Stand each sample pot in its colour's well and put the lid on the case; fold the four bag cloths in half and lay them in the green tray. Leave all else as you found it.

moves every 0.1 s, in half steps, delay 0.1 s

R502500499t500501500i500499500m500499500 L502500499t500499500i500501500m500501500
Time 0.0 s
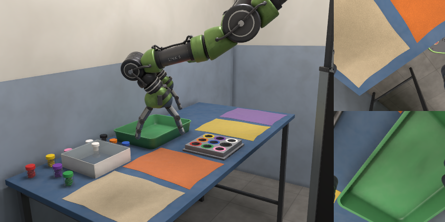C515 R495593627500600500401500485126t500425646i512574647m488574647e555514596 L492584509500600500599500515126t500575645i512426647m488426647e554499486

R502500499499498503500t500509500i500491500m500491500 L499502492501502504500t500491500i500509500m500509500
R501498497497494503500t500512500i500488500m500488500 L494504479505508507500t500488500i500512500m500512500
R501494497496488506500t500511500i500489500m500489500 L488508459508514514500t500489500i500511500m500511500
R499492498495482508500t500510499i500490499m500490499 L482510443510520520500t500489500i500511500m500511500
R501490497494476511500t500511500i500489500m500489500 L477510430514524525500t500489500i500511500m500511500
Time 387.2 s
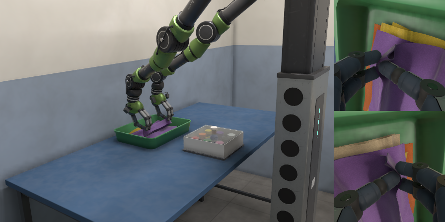C515 R496619667538589474570454445000t500504641i512516645m488516645e550508645 L469619627539588474424547545000t500496641i512482645m488482646e506512580

R495496504502500503500 L494498505504500505500
R490492507506500508500 L489492508506500508500
R487488509508500511500 L484488509508500511500
R488484511509500513500 L484486509508500514500
R485484511511500515500 L483484510509500516500
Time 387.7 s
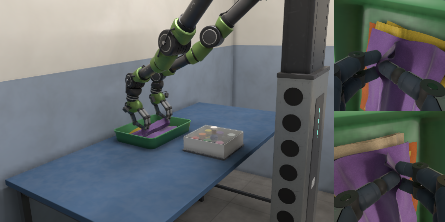C515 R494617669534591477572459444000t500504641i512516645m488516645e557516641 L467617629535591477422542547000t500496641i512482645m488482646e510517575

R484486512511500515500 L482486513509502516500
R484486512509500513500 L482486513511502515500
R485486513508500514500 L482486513511500515500
R483486515509500516500 L481486511511500515500
R485490513511502515500 L481488511511500515500
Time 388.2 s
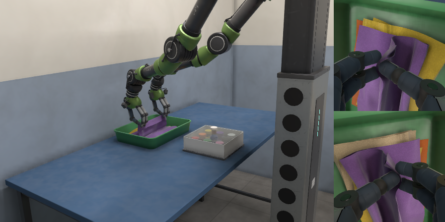C515 R490614672524596484576471441000t500504641i512516645m488516645e564522639 L462614632524596484418529550000t500496641i512482645m488482646e515523571

R482490513511502515500 L481490511511500515500
R484492512509500513500 L481492511511500515500
R482494513511500515500 L479492513509500516500
R482494513511500515500 L481496511509500516500
R484496512511500515500 L481496514509502516500
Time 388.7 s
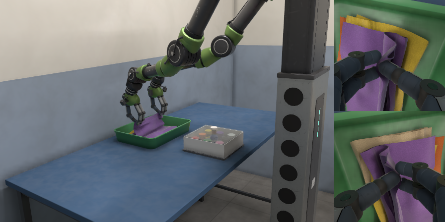C515 R486612675513599491578484439000t500504641i512516645m488516645e567525637 L458612635513599491416516551000t500496641i512482645m488482646e517525568

R484496512509500513500 L482496513511502515500
R485496511507502512500 L483494510509500513500
R489496508505502511500 L486496508508500511500
R494498505505500506500 L491500504
hold
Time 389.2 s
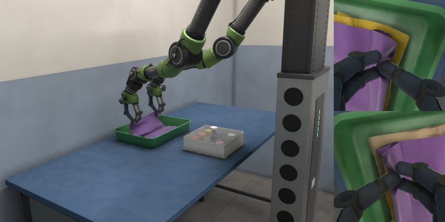C515 R482611678504600497578495438000t500504641i512516645m488516645e569526636 L454611638504600498415504553000t500496641i512482645m488482646e518526567

R500502500501500502500
hold
hold
hold
R500490503502500503500 L497490500502500503500
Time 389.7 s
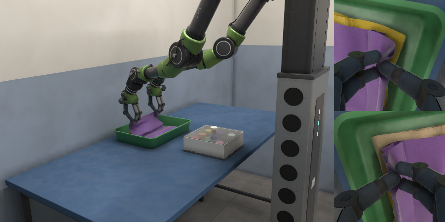C515 R481611678503600498578496438000t500504641i512516645m488516645e569526636 L453611638503600498415504553000t500496641i512482645m488482646e518526567

R496480505506500508500 L496478501506498508500
R495470506507500510500 L492470503508498511500
R492468506508500511500 L494468505508500511500
R492466506508500511500 L494466505507500512500
R490468507508500511500 L492466506507500512500
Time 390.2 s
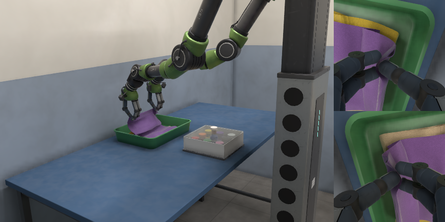C515 R480605679496600503578505438000t500504641i512516645m488516645e573529634 L452605640496600503415495552000t500496641i512482645m488482646e521529563

R490466507508498511500 L491466504508500511500
R490468507509498513500 L489466505508500511500
R492466509509500513500 L491466504509500513500
R493466508508500511500 L492468506508498511500
R493470508507500510500 L494472505508498511500
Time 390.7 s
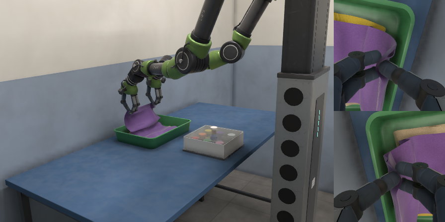C515 R477597681487599509577516439000t500504641i512516645m488516645e577531633 L449597641487599509415484551000t500496641i512482645m488482646e524531560

R494476505507500510500 L494474505505500511500
R495484504 L496484501
hold
hold
hold
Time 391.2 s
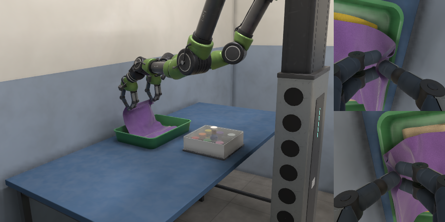C515 R476594682483598512577521439000t500504641i512516645m488516645e578532632 L448594642483598512416479550000t500496641i512482645m488482646e525532559

hold
hold
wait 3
R501516502498500497500 L500516500498500497500
R500530503494500492500 L498528501495500494500
R500538500492498489500 L500538500493500490500
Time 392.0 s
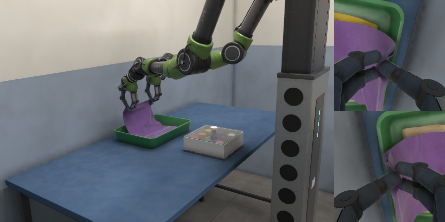C515 R476596682485598511577519439000t500504641i512516645m488516645e577531633 L448596642484598511416481551000t500496641i512482645m488482646e524531560

R503540498492498489500 L503540498492500489500
R511538495491498487500 L510538493492500486500
R517532490491500487500 L518534487491500484500
R522528486491500487500 L521530485491500484500
R523526483491500487500 L523528483491500487500
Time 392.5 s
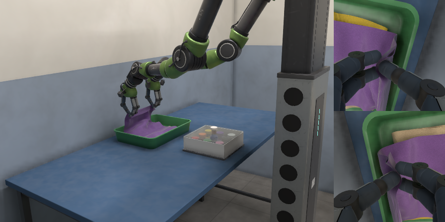C515 R477603681493600505579508439000t500504641i512516645m488516645e573529635 L450603641493600505415492551000t500496641i512482645m488482646e521529563

R521526485489500485500 L523526483491500487500
R522524486489500485500 L523524483491500487500
R522524486489500485500 L521524485489500485500
R524524485491498484500 L521524485489500485500
R521524485492498486500 L523524483489500485500
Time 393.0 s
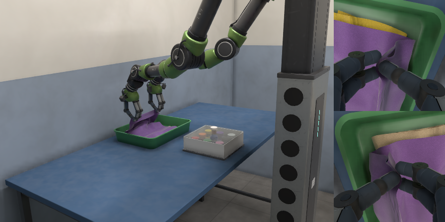C515 R482608678504600497579495439000t500504641i512516645m488516645e570527636 L455608638504600498414505551000t500496641i512482645m488482646e520528565

R521524485491500487500 L521524482491500487500
R521524485491500487500 L523522483492500486500
R522524486489500485500 L523522483492500486500
R521524485489500485500 L523524483489500485500
R521524485489500485500 L523526483489500485500
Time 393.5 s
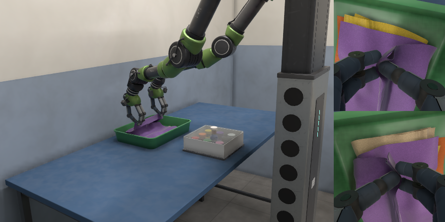C515 R487614674516598489578481440000t500504641i512516645m488516645e566524638 L460614634516598490416519550000t500496641i512482645m488482646e517525568

R524524485492500486500 L521524485489500485500
R524522485492500486500 L523522483492500486500
R523524483491500487500 L523524483492500486500
R521522485491500487500 L521524482491500487500
R522522486491500487500 L521522485491500487500
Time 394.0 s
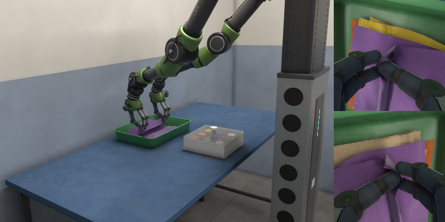C515 R492619671525595483575470442000t500504641i512516645m488516645e562521639 L465619631525595484418530549000t500496641i512482645m488482646e515522571

R519518489492498489500 L518518487492500489500
R514512492 L513512491
hold
hold
R503500498
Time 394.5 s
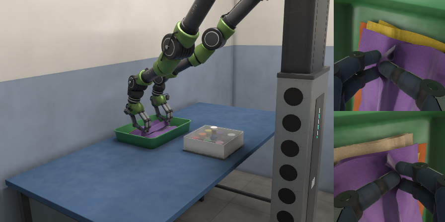C515 R495622669531593479574463444000t500504641i512516645m488516645e556515642 L467621629531593479420537547000t500496641i512482645m488482646e511519575

hold
hold
hold
R506502495 L506502495
R513504491 L510502490
R518506487 L515504487
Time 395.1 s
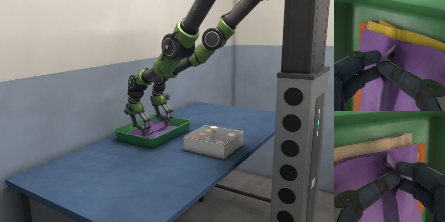C515 R495622668531593479574463444000t500504641i512516645m488516645e558517641 L468622628531593479420537547000t500496641i512482645m488482646e513520573

R519504489 L515504487
R516506491 L513506488
R514512492 L510508490
R509516496 L507512492
R508520497 L505516494
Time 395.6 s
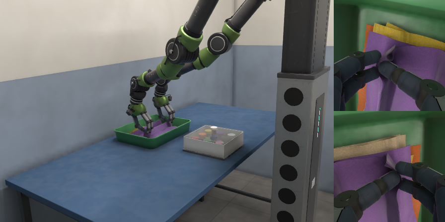C515 R498623666531593479574463444000t500504641i512516645m488516645e562521639 L470622626531593479420537547000t500496641i512482645m488482646e515523570

R504520499 L502516496
R503520500 L500516497
hold
hold
hold
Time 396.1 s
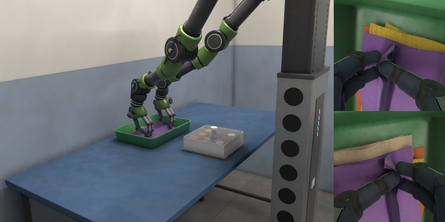C515 R499627666531593479574462444000t500504641i512516645m488516645e559518640 L471625626531593479420537547000t500496641i512482645m488482646e514522572

hold
R503500500501502502500t500515491 L499500498501502502500t500486491
R501500502502504503500t500504496i500492497m500491497 L498502501501506504500t500496496i500510497m500510496
R498502504506504508500t500484503i500503500m500503500 L497502502504506509500t500517503i500499500m500499500
R496500505511502515500t500472504i500511501m500511501 L495500504509504516500t500528504i500491501m500491501
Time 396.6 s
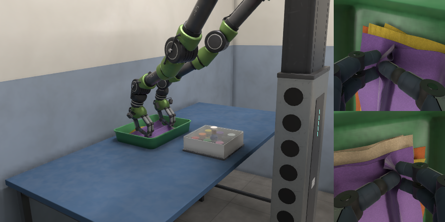C515 R498627666530593479573463443000t500503641i512516645m488516645e560519640 L471626626530593479420536548000t500496641i512482645m488482646e514522572

R494500505515500521500t500473504i500514502m500513502 L492498503515500521500t500527504i500488502m500488502
R491498504518500524500t500479502i500510502 L492496506518500524500t500521502m500490501
R489498508520500527500t500490501m500504501 L490498507519500526500t500510500
R487498509520500527500t500496500m500501500 L489500508520500527500i500499500m500499500
R487498509519500526500 L487502509519500526500t500501500
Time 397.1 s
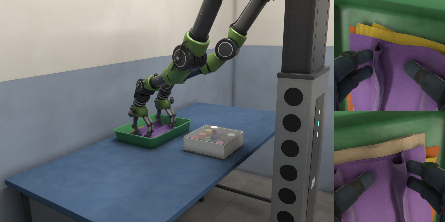C515 R496626668513599491577484439039t500471646i512528647m488528647e574530633 L468625627513599490417516553040t500529645i512472647m488472647e524531562

R486500508518500524500 L489502508519500526500
R490500507517500523500 L490502507517500523500
R494500505515500521500 L495502504514500519500
R498500501511500515500 L497502502511500515500
R500500500507500510500 L500502503507500510500
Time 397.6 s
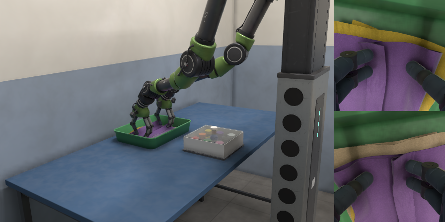C515 R493626670496600503578505438039t500471646i512528647m488528647e582534629 L465625629496600503415495553040t500529645i512472647m488472647e529534556

hold
hold
hold
R502502499
hold
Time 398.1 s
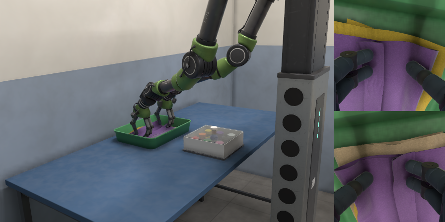C515 R493626670493600505578508438039t500471646i512528647m488528647e582534629 L465626630493600505416492553040t500529645i512472647m488472647e530534555

R502502499501500502500 L502500499501500502500
R505500496504500505500 L504500495505500506500
R508500494507500510500 L508500494508500511500
R513498491509500513500 L515500489511500512500
R516498488511500515500 L518498487511500512500
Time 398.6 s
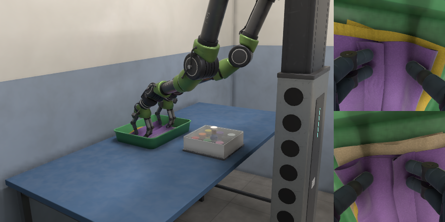C515 R493626670490599508578513438039t500471646i512528647m488528647e585535628 L466625629489599508416487553040t500529645i512472647m488472647e532535553

R519500486508500511500 L521498485508500511500
R521500485506500508500 L521500485506500508500
R519502486 L521502485
R519504486 L519504486
R518502487 L519502486
